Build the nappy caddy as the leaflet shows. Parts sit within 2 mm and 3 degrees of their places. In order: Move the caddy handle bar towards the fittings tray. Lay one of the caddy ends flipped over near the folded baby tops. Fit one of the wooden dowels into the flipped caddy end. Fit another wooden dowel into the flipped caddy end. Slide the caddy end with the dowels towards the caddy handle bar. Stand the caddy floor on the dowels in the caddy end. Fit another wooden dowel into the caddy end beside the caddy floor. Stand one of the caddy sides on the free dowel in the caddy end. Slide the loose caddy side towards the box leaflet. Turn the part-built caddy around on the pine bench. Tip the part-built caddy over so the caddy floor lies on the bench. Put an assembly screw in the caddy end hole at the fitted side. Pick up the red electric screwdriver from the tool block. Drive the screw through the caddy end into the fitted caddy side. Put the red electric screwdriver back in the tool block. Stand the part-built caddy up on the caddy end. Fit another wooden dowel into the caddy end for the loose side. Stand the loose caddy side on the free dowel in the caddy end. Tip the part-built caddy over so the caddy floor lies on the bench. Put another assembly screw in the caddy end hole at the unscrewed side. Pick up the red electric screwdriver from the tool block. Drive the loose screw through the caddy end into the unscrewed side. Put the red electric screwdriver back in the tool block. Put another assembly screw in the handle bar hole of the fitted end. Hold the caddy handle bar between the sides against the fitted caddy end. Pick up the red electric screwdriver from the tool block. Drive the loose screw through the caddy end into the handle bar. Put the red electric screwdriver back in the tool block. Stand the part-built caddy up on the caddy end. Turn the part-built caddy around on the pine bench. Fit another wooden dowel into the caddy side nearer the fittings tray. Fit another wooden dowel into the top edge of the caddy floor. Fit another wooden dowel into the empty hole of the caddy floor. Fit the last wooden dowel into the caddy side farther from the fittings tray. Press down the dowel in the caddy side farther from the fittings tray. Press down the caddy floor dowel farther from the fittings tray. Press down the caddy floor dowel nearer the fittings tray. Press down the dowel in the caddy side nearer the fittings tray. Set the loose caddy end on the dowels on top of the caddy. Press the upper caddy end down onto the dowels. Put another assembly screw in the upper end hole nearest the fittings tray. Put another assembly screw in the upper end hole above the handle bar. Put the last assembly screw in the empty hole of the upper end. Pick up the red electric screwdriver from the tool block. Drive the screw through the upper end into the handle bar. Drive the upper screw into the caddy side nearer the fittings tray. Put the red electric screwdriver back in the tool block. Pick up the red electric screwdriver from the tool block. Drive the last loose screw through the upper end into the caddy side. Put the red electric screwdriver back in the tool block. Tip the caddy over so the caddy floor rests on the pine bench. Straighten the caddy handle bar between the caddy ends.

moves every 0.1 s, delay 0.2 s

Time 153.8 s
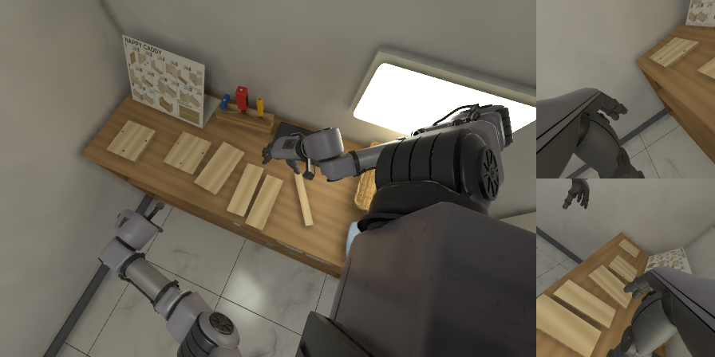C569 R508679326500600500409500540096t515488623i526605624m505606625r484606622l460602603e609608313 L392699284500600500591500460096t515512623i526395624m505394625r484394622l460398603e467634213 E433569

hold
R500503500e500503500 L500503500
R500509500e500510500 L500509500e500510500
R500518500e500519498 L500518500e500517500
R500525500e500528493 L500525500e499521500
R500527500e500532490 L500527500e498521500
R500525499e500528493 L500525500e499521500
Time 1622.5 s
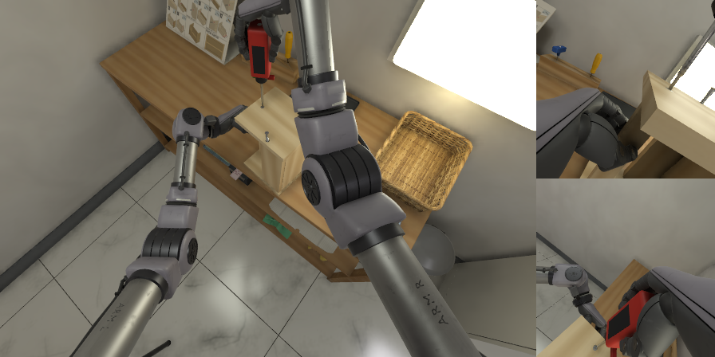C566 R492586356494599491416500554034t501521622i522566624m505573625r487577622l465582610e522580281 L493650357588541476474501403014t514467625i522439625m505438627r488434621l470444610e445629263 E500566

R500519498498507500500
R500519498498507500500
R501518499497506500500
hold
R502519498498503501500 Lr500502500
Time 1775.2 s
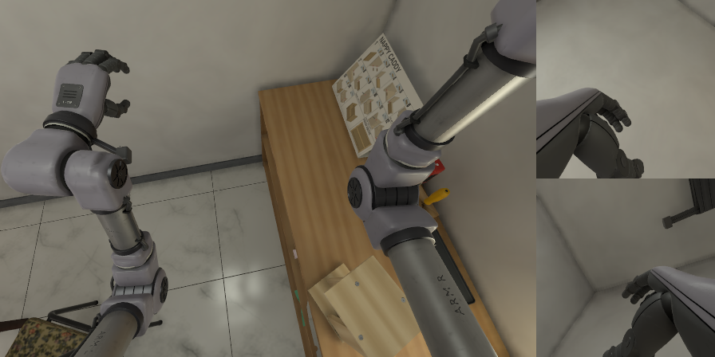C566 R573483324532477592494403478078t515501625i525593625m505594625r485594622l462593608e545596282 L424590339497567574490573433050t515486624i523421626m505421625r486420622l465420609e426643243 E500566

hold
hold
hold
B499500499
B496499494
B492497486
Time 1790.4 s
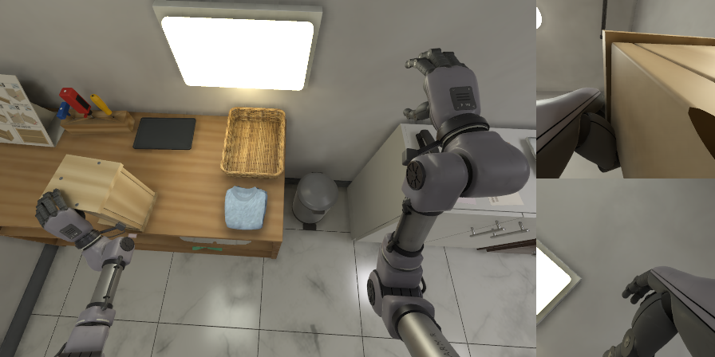C566 R571591336505567574492427567078t515501625i525593625m505594625r485594622l462593608e564643240 L345661308434500575500600500009t515465624i521442625m505442626r488442622l471446609e400645205 E500566

hold
hold
hold
hold
hold
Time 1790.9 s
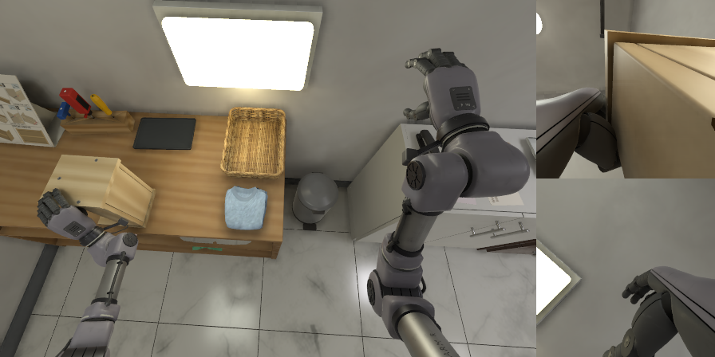C566 R571591336505567574492427567078t515501625i525593625m505594625r485594622l462593608e564643240 L344660308429500571500600500009t515466624i521442625m505442626r488442622l471446609e402646206 E500566

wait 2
Li498525488m500514493r501510495l500501500
hold
L499499500500502499500
L499499500500507499500
L498500499500512500500
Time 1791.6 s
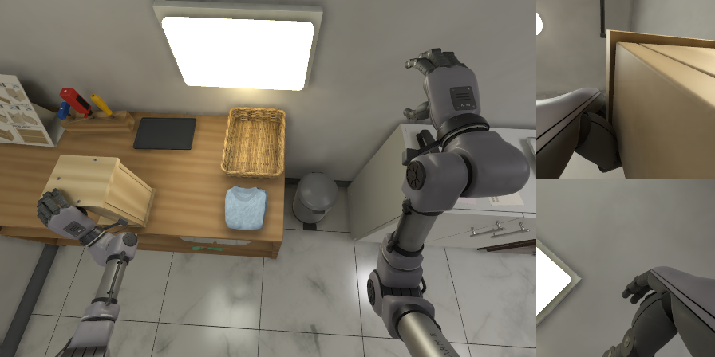C566 R571591336505567574492427567078t515501625i525593625m505594625r485594622l462593608e564643240 L344660308429500571500600500009t515466624i521443625m505442626r488442622l471447609e401645206 E500566

L498500499501516500500t509456473r501508496l500501500
L498500499500518499500
L498501499500519499500
L499501499500519500500m500513494r500506497l500501500
L499501499501518499500
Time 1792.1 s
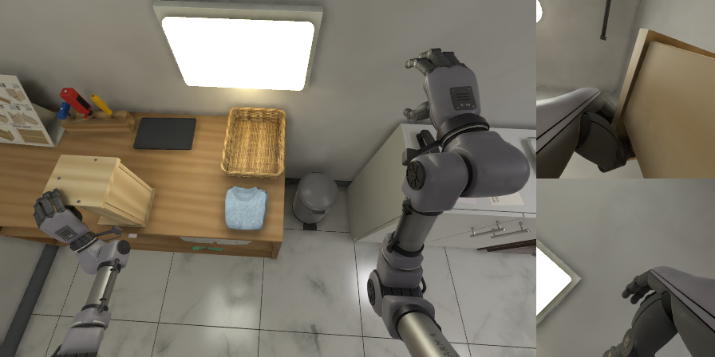C566 R571591336505567574492427567078t515501625i525593625m505594625r485594622l462593608e564643240 L344660308449501586500600499009t515466624i521443626m505442625r488443620l471448609e397643204 E500566

L499501498500515499500
L499502497500511499500t508455473r500505498
L500502498500508499500
hold
hold
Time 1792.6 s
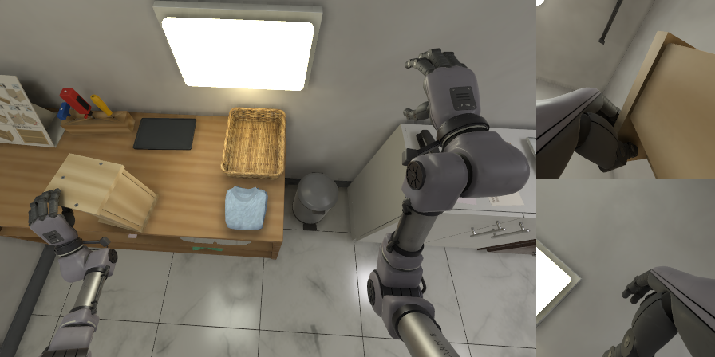C566 R571591336505567574492427567078t515501625i525593625m505594625r485594622l462593608e564643240 L344660308470500596499600500009t516466624i521442626m505442626r488442620l471448609e394642208 E500566

hold
hold
L500500498
L500499498
L501499499500498499500
L501499500500496499500r500504499l500502499
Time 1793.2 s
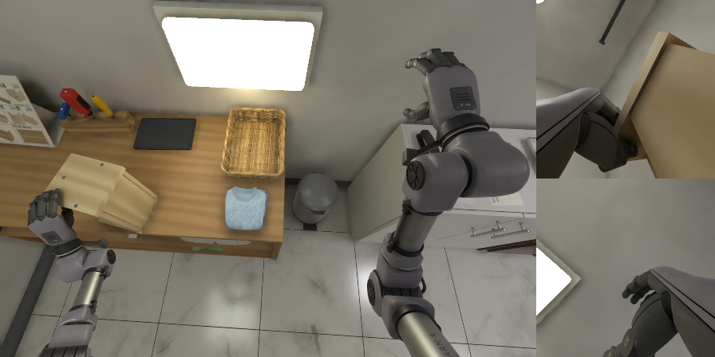C566 R571591336505567574492427567078t515501625i525593625m505594625r485594622l462593608e564643240 L344660308472500596499600500009t516466624i521443626m505442626r488442620l471448609e394641207 E500566

L501500500500494499500
L501500500500493499500
L501499501500493499500
L501499501500493499500r500505498l500501500
L500499501500493500500
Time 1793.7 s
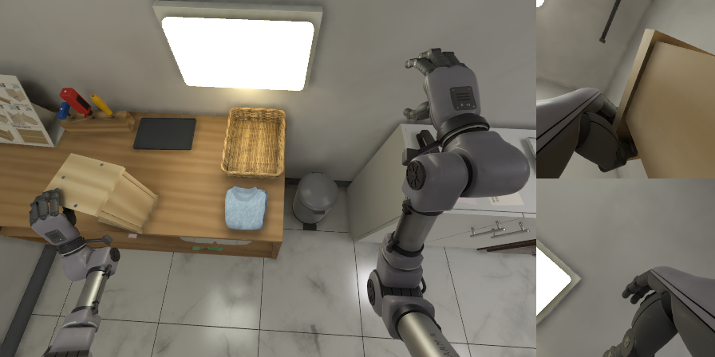C566 R571591336505567574492427567078t515501625i525593625m505594625r485594622l462593608e564643240 L344660308462500592500600500009t515466624i521443626m505442626r488442621l471449608e395642205 E500566

L500499502500493500500
L500499502500492500500
L500499503500492499500
L500499503500492500500
L500499503500492500500
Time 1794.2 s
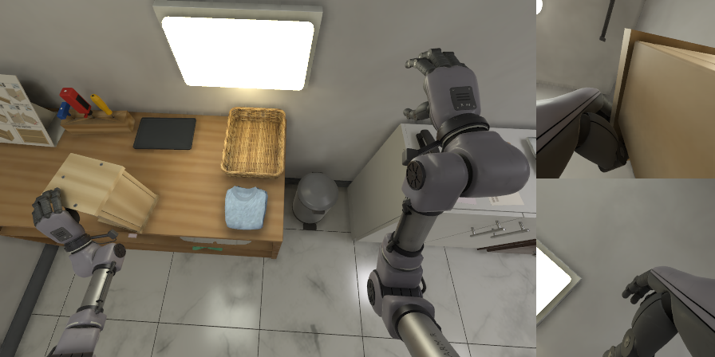C566 R571591336505567574492427567078t515501625i525593625m505594625r485594622l462593608e564643240 L344660308450500587500600500009t515466624i521443626m505442626r488442621l471449608e397643204 E500566

L501499503500492500500
L501499503501492499500
L500499503500492500500
L500499504500491500500
L499499504500491500500
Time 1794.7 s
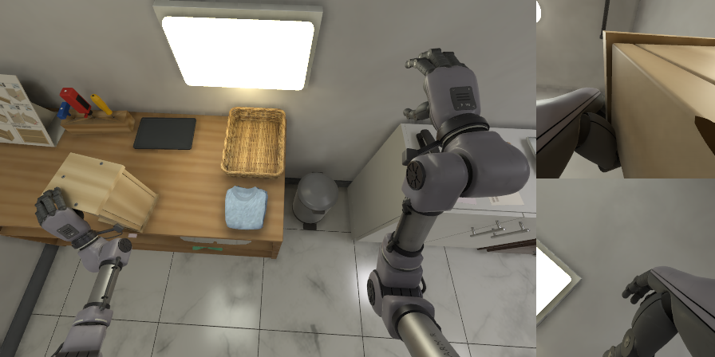C566 R571591336505567574492427568078t515501625i525593625m505594625r485594622l462593608e564643240 L345660309440500580500600499009t515466624i521443626m505442626r488442621l471449608e399644205 E500566

L499499503501491499500
L498499503501491499500
L498499503501491500500
L498499502500493500500
hold
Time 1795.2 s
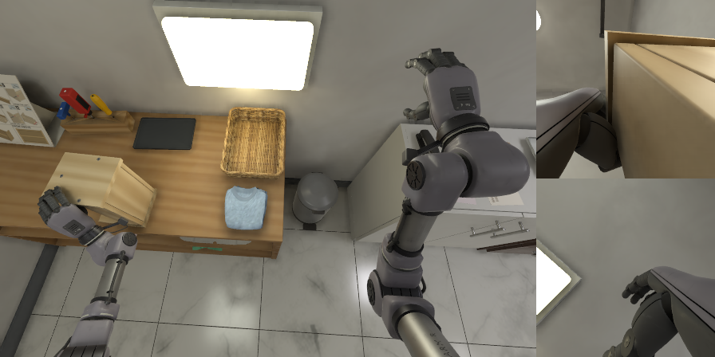C566 R571591336505567574492427567078t515501625i525593625m505594625r485594622l462593608e564643240 L345660310430500572500600500009t516466624i521443626m505442626r488442621l471449608e402646208 E500566

L498500501
L498501501
hold
Lt507456473m500514492
hold
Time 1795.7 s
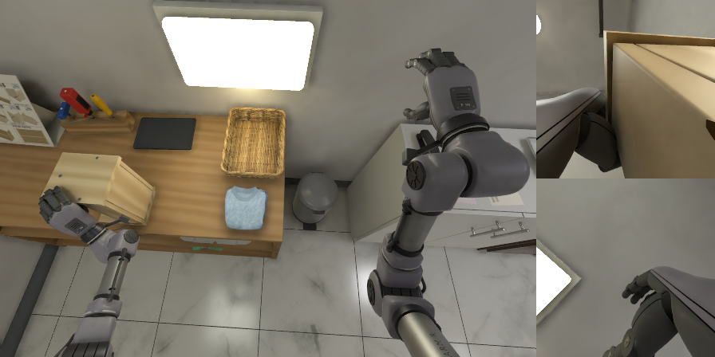C566 R571591336505567574492427567078t515501625i525593625m505594625r485594622l462593608e564643240 L345661310428500570500600499009t516466624i521442626m505442626r488442621l471449608e402646209 E500566

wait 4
Lt503475490i499513495m500508497r500502499
Lt500501500i500501500m500501500r500501500
Li500499500m500499500r500499500l500499500
hold
L500501500t500500499i500500499m500499499r500499500l500498500
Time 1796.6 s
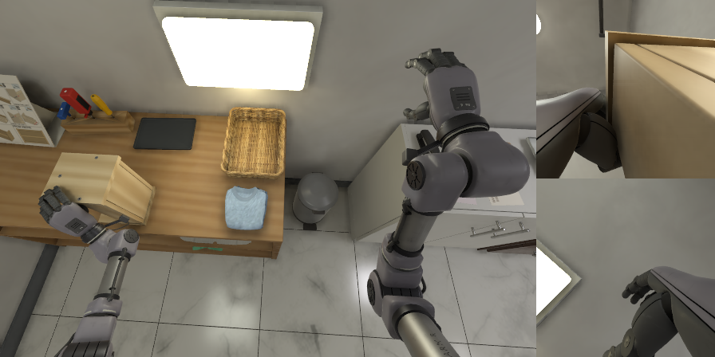C566 R571591336505567574492427567078t515501625i525593625m505594625r485594622l462593608e564643240 L344661310428500570500600499011t515467624i521441626m505441627r488441621l471449608e403646209 E500566

Li500500499r500499500l500498500
Lt500504499i500496499m500496499r500495500l499494500
Lt500507500i501492499m500492499r499492500l498491501
Lt500511501i501489500m500490500r499488500l497487501
Lt500510501i501493500m500494500r499492501
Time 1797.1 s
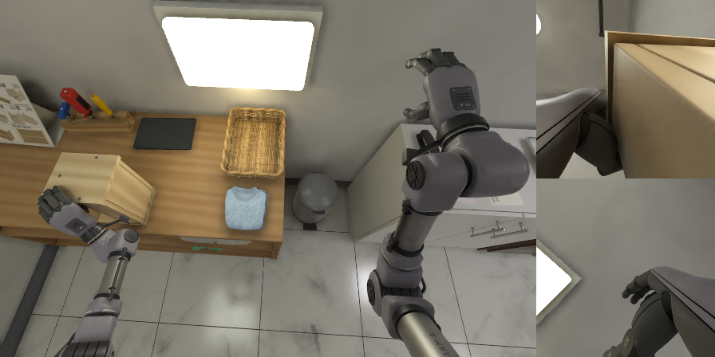C566 R571591336505567574492427567078t515501625i525593625m505594625r485594622l462593608e564643240 L344661310428501569500600499020t515471623i522436625m505436625r488436621l470443609e403646209 E500566

Li500498501m500498500r500497500l498491500
Li500501500r500501500
Lr500502500
Lt501499500
Lt501498500l500499500
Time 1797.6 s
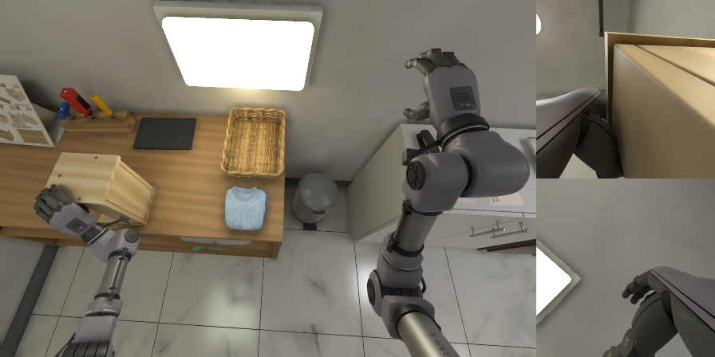C566 R571591336505567574492427567078t515501625i525593625m505594625r485594622l462593608e564643240 L344661310428500569500600499034t515480624i522431625m505430625r487430622l467430609e403646209 E500566

Lt501497500
Lt500497500
L500500500500503500500t500497500
L499500500500508500500
L497500499500513500500t500498500
L496500498501516500500
L496500498500519500500
L497500498500520500500
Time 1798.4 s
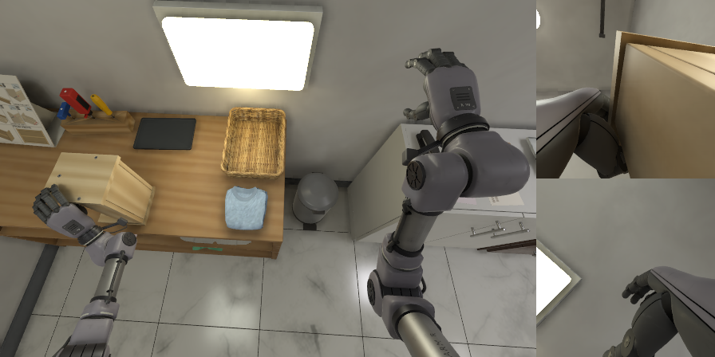C566 R571591336505567574492427567078t515501625i525593625m505594625r485594622l462593608e564643240 L344661310437500578500600500031t515476624i522431625m505430625r487430622l467430609e400645207 E500566

L496500498500519500500
L497500499500517500500
L497500500500514500500
L498499500501511500500
L499500500501507500500
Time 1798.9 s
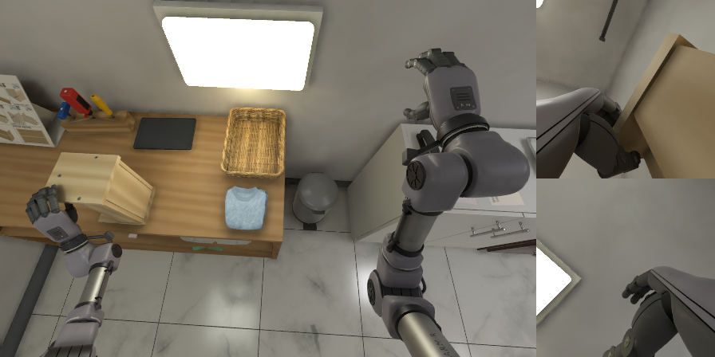C566 R571591336505567574492427567078t515501625i525593625m505594625r485594622l462593608e564643240 L343661310465501594500600499030t515475624i522431625m505430625r487430622l467430609e395642209 E500566

hold
L500500500
hold
hold
Lt500497500i500503500m500503500r500503500l501503500
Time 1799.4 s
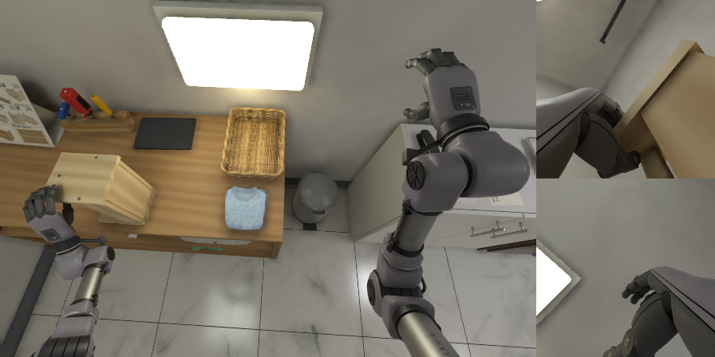C566 R571591336505567574492427567078t515501625i525593625m505594625r485594622l462593608e564643240 L343661310473500596500600500030t515475624i522431625m505430625r487430622l467430609e395641212 E500566

Lt500496500i500504500m500505500r500505500l501505500
Li500504500m500505500
Lt500496500i500504500m500505500r500505500l501505500
Lt500496500i500504500m500505500r500505500l501505500
Li500504500m500505500r500505500
Lt499497500i500504500m500505500r500505500l501505500
Lt499496500i500504500m500505500r500505500l501505500
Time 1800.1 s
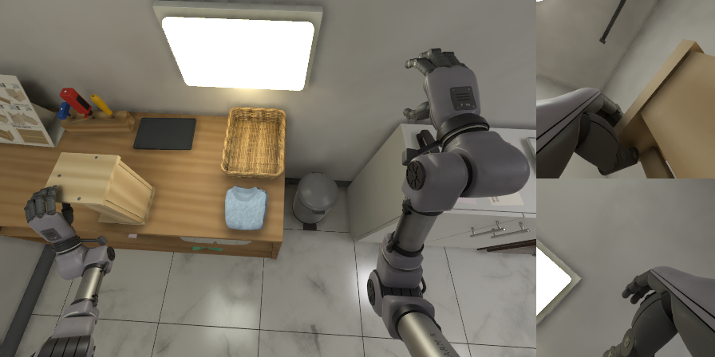C566 R571591336505567574492427567078t515501625i525593625m505594625r485594622l462593608e564643240 L343661310473500596500600500017t516469624i522437625m505438625r488438622l469437609e395641212 E500566

Li500505500m500500499r500503500l501505500
Lt500501500i500503500m500499499r500500499
Lt502482494i499508497m500506497r500504499l500502500
Lt505465483i499517492m500512496r500506498l500503499
Lt507454473i498524488m500515494r501507498l500504499
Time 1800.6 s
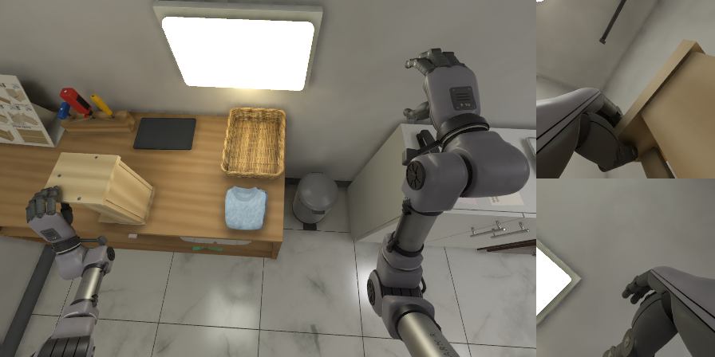C566 R571591336505567574492427567078t515501625i525593625m505594625r485594622l462593608e564643240 L343661310473499596499600500013t515468625i522441626m505439625r488440622l470442610e395641212 E500566

Lr501507497l500505499
Li498524488m500514493l500504499
Ll500504499
Ll500504499
L500500500500500499500l500504499
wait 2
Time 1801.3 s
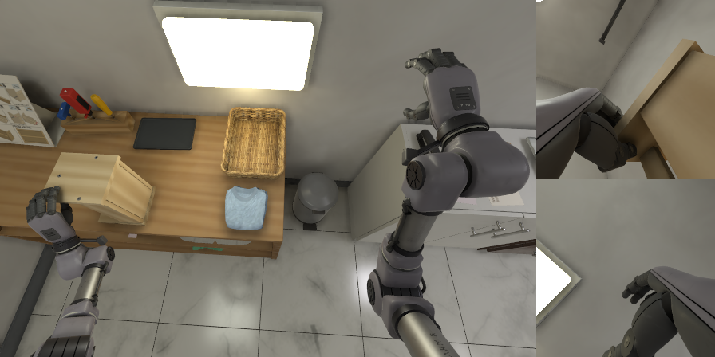C566 R571591336505567574492427567078t515501625i525593625m505594625r485594622l462593608e564643240 L343661310473500596499600500009t515465624i521442625m505441625r488441622l470442610e395641212 E500566

L513495499500500504500
L527490498501500510500l500504499
L541485498501500516500t508456473l499504499
L547486498501500518500l499504499
L552488497501501520500l499504499
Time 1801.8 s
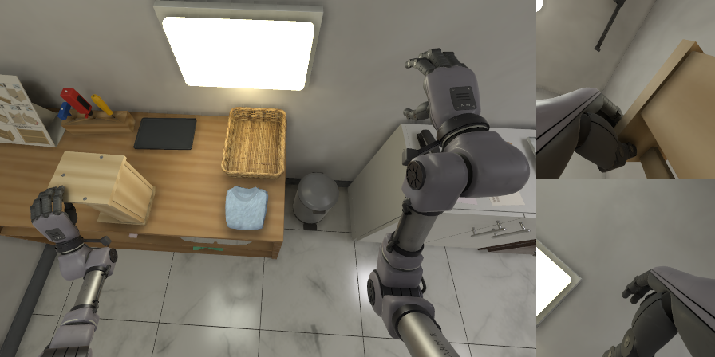C566 R570591336505567574492427567078t515501625i525593625m505594625r485594622l462593608e564643240 L352657309473496596486599501009t514465624i521442625m505442625r488442622l470442609e395642205 E500566

L554491497502501520500m500515493l499504499
L554495497502501520500l499504499
L554499497502501520500l499504499
L552503497501501520500l499504499
L553506497501501520500l499504499
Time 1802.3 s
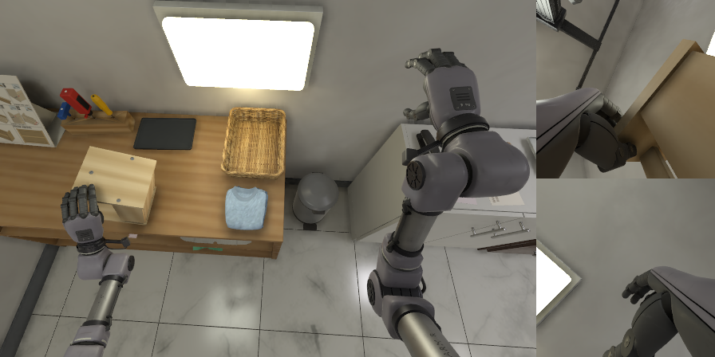C566 R571591336505567574492427567078t515501625i525593625m505594625r485594622l462593608e564643240 L378652307477484596453588503009t514465624i521442625m505441625r488441622l470442609e401645195 E500566

L553511497501501520500l499504499
L550515497501501520500l499504499
L548518497501501520500l499504499
L548522496501501520500l499504499
L546526497501501520500t508457474l499504499
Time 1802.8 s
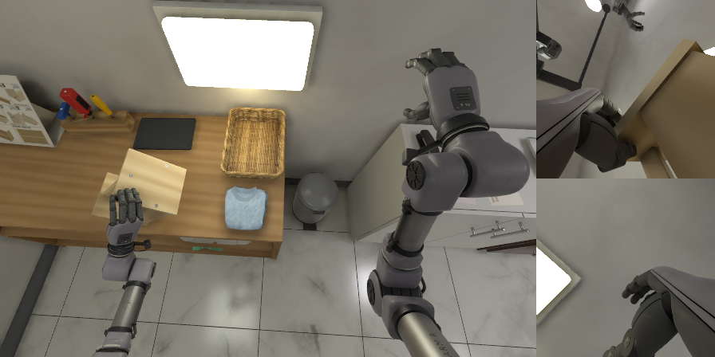C566 R571591336505567574492427567078t515501625i525593625m505594625r485594622l462593608e564643240 L405657305484474595424565505009t515465624i521442625m505441625r488441622l470442609e411649191 E500566

L544528497501501520500l499504499
L540531497501501520500l499504499
L538533498501501520500l498504499
L537536499501501520500l498504499
L534537500501500519500l498504499
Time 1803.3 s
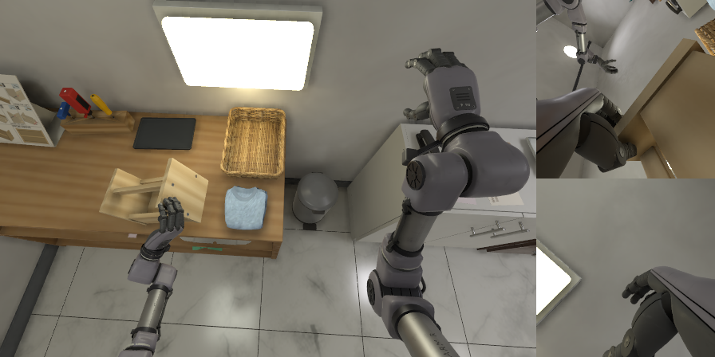C566 R571591336505567574492427568078t515501625i525593625m505594625r485594622l462593608e564643240 L428671303495468594406534507009t515465624i521442625m505441625r488441622l470442609e422652193 E500566

L529537500501500518500l498503499
L524534501500501516500l498503499
L517526501500501513500i498523489l498503499
L511518502500501509500l498502499
L506509502l498502500
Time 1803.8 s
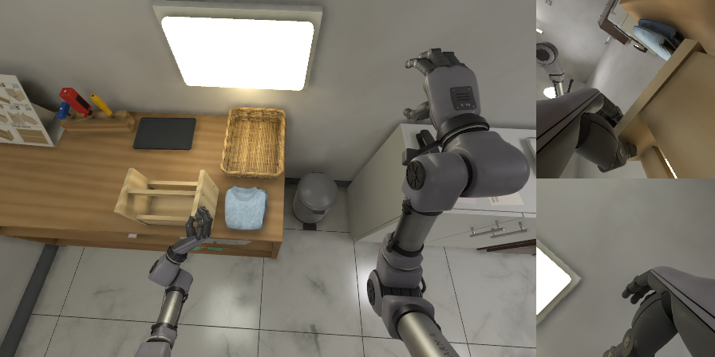C566 R571591336505567574492427568078t515501625i525593625m505594625r485594622l462593608e564643240 L442689302505466594400504507009t515465624i521442625m505441625r488441622l470442609e429653198 E500566

Ll498502500
L501500501500500500500l498502500
Ll498503499
Ll498503499
Lt506466483i499518492m500512494r500505498l498502500
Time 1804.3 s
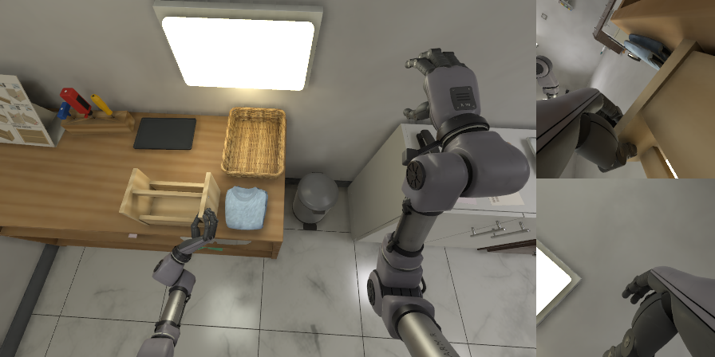C566 R571591336505567574492427567078t515501625i525593625m505594625r485594622l462593608e564643240 L444691302507466594400499507009t515465624i521442625m505442625r488441622l470442609e430654199 E500566

Lt502487496i500506498m500504498r500502499l499500500
Lt500501500i500499500m500499500r500499500
Ll500499500
Li500499500m500499500r500499500l500499500
Lt500500499i500499500m500499500r500499500l500498500
Lt500502499i500497500m500497500r500497500l499496500
Lt500506500i501493500m500493500r499494500l498493500
Lt500510500i501490500m500491500r499491500l498491500
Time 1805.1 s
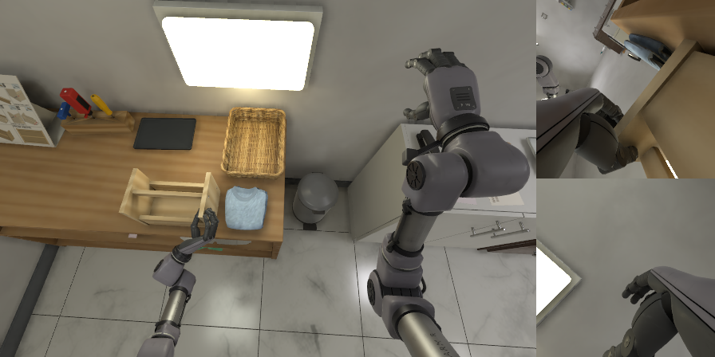C566 R571591336505567574492427567078t515501625i525593625m505594625r485594622l462593608e564643240 L444691302507466594400500507015t515469624i522439625m505439625r488439622l469439609e430654199 E500566

Lt500510501i501489500m500490500r499490500l498490500
Lt500506500i501494500m500494500
hold
hold
hold
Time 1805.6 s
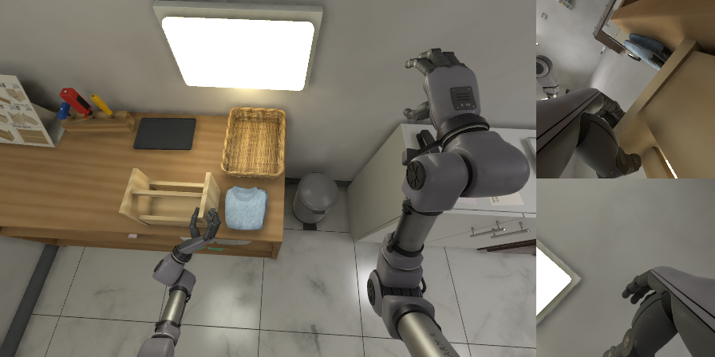C566 R571591336505567574492427567078t515501625i525593625m505594625r485594622l462593608e564643240 L444691302507466594400500507036t515479624i523428625m505428625r487427622l467427609e430654200 E500566

hold
L499504490
L498508480
L498511472
L499510472
L499508478
L499506484
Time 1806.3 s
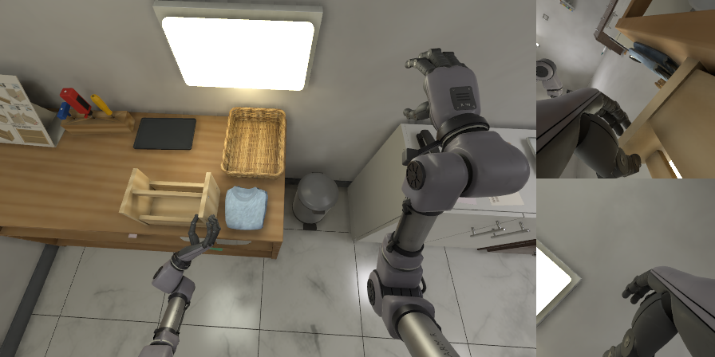C566 R571591336505567574492427568078t515501625i525593625m505594625r485594622l462593608e564643240 L443694294507466594400500507036t515479624i523428625m505428625r487427622l467427609e430653194 E500566

L499503491
hold
L500500500
hold
L499499498499500499500t500502500i500498500m500497500r500497500l499497500
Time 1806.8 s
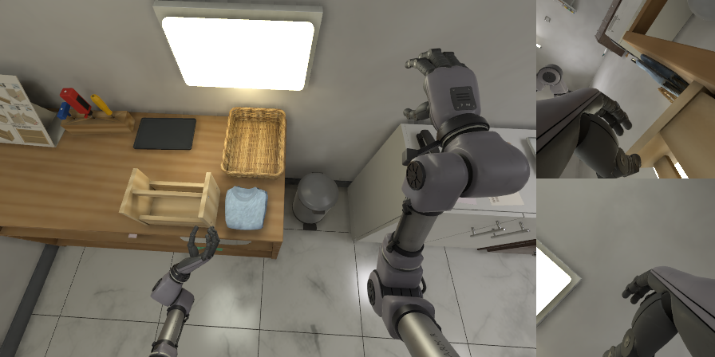C566 R571591336505567574492427567078t515501625i525593625m505594625r485594622l462593608e564643240 L443696288507466594400500507036t515479624i523428625m505428625r487427622l467427609e429653191 E500566

L495495487497500495500t500506500i501494500m500494500r499494500l499494500
L489491474493500491500
L485485464490500487500
L484479464488500484500
L485472469488500482500
